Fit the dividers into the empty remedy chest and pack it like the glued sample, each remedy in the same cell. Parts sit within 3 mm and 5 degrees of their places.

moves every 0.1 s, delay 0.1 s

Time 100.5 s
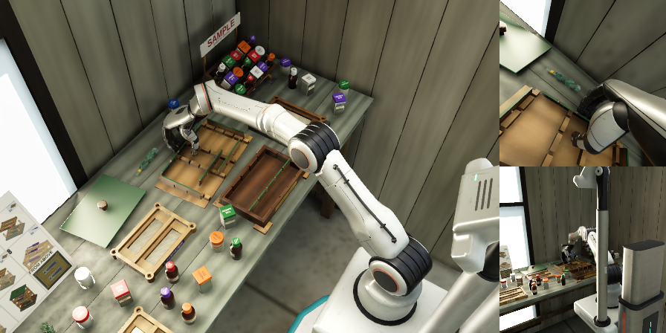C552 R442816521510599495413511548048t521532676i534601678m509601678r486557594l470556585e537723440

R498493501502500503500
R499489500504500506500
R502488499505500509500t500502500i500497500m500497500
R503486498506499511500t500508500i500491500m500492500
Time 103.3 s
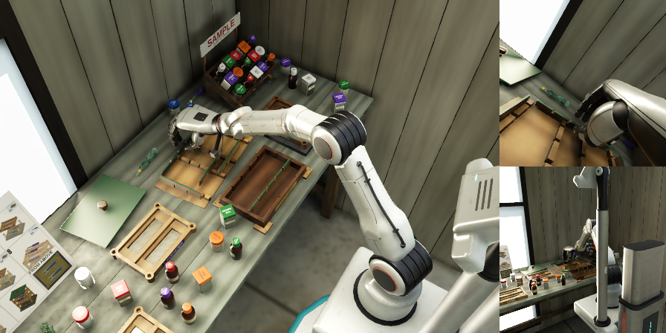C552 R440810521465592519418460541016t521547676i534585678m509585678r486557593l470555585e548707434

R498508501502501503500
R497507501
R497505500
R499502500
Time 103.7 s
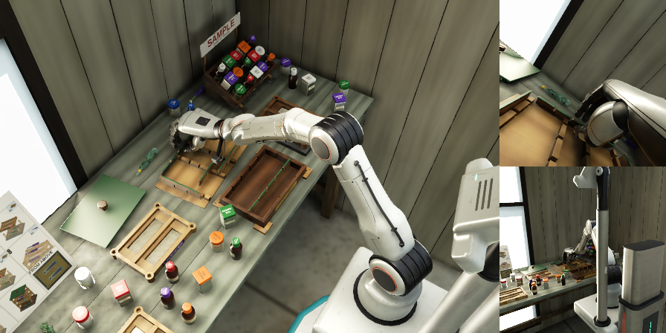C552 R439813521461590521420456541016t521547676i534585678m509585678r486557593l470555585e547709435

hold
hold
Rt500503500i500496500m500497500
Rt500505500i500494500m500495500
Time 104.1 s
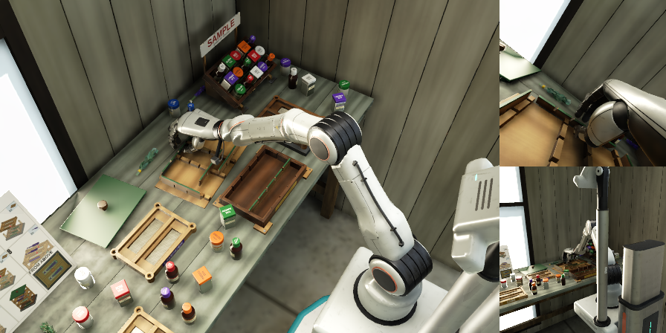C552 R439814521461590521420456541016t521547676i534585678m509585678r486557593l470555585e547709435

Ri500494500m500495500
Rt500504500i500493500m500495500
Rt500504500i500494500m500495500
Rt500504500m500495500
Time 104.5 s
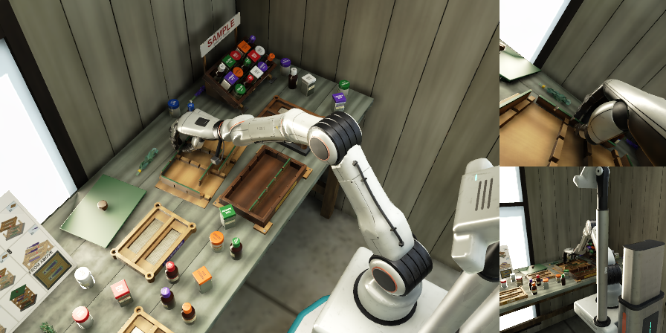C552 R439814521461590521420456541005t521552677i534578679m509579678r486557593l470555585e547709435

Rt500504499i499496499m500498499l501500499
Rt502516494i497490496m499494496r500501497l501501497
Rt503528488i496485493m499489493r500500496l501500496
Rt504531487i496484493m499487493r500500496l501500496
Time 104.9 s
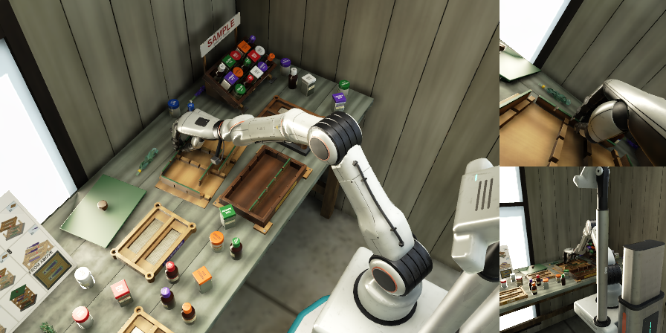C552 R439814521461590521420456541000t521554677i534575679m509576678r486557593l470556584e547709435

Ri496483493m499487493r500500496l501501496
R501496499r500500496l501501496
R502492498r500501496l500501497
R503488498499499499500i495484493r499501496l500500497
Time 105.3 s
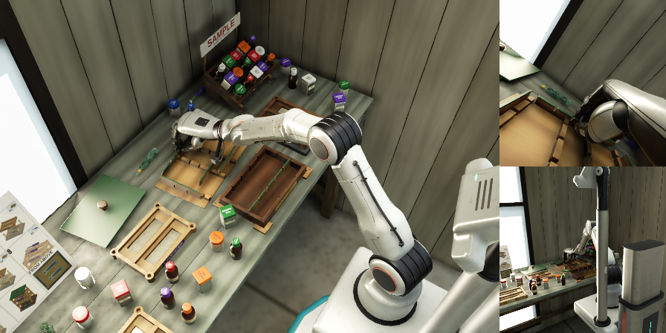C552 R439814521461590521420456541000t521556676i535574678m509575677r486557587l471557579e547709435

R503486499498499497500r499501496l500501497
R501486499498500496500
R500487499497500495500r500501497l500501497
R500489499497500495500
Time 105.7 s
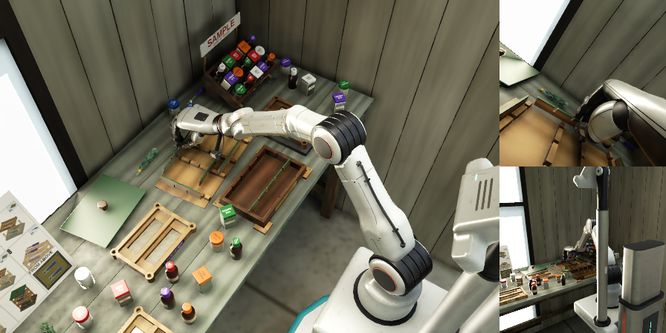C552 R440808521464591519418459541000t521555676i534574678m509575677r486558582l470558575e548707433

R500488500498500496500
R500489500498500496500r499502499l500501499
R500488500498500496500
R500489500498500496500
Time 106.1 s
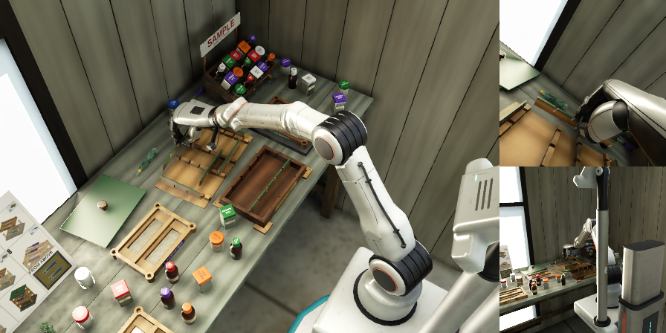C552 R440804521471594516416467542000t521555676i534574678m509576677r486559580l469559573e549706432

R500490500498500496500m499487494r500502499
R500491500498500496500
R501492499498500496500
R501495499
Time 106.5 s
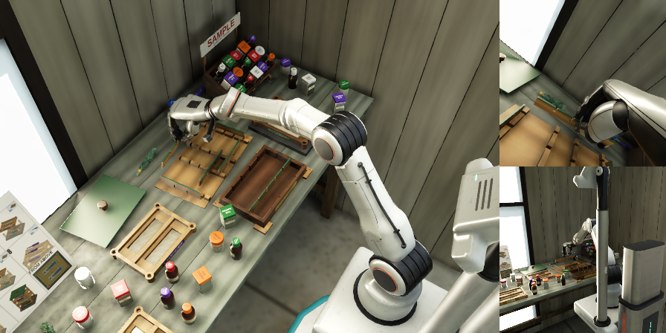C552 R440800521477596513414473543000t521555676i534574678m509575677r486561579l469559572e548706432

hold
hold
hold
R501493499
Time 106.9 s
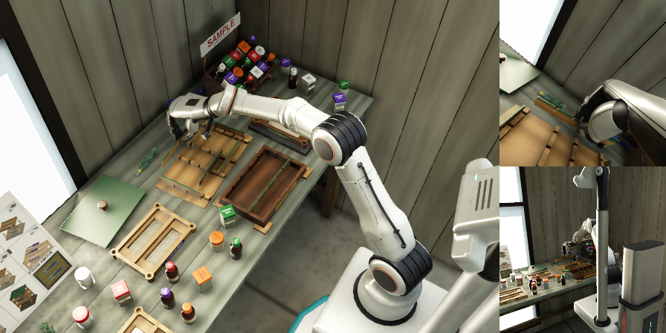C552 R440799521479597511413476544000t521555676i534574678m509575677r486561579l469559572e548706432

R503486499
R508477496500501499500
R516474491498501496500
R527479485497502494500
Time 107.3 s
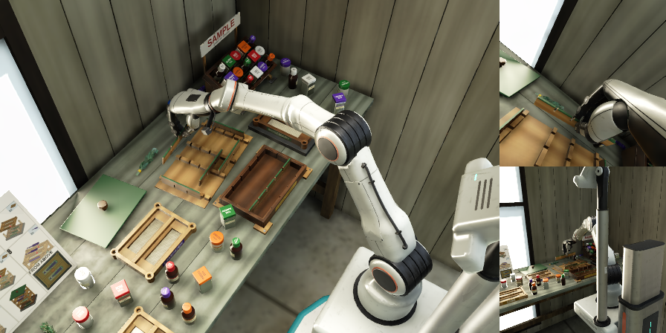C552 R442792520480597511414477545000t521555676i534574678m509575677r486561579l469559572e550703430

R537488480496503492500
R542495477496504491500
R544498476495504490500
R544500476495503489500
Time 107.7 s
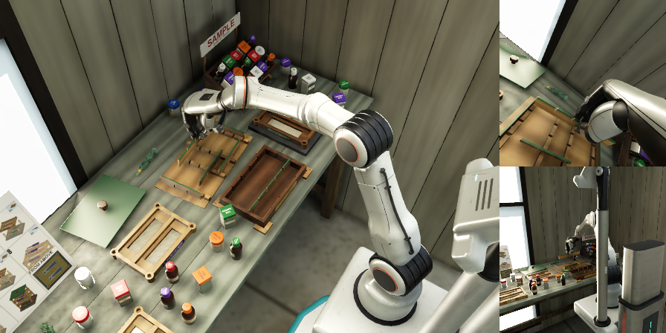C552 R459788511490599507414488550000t521555676i534574678m509575677r486561579l469559572e558694421

R545500476495503489500
R545500476494503489500
R545500476494503489500
R544500476494504490500
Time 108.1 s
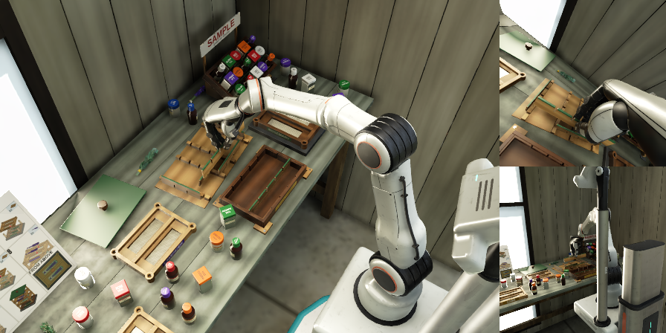C552 R479788500505600500416504555000t521555676i534574678m509575677r486561579l469559572e567688412

R542502477494504490500
R537509480495503491500
R530517484495502492500
R521523488496501494500
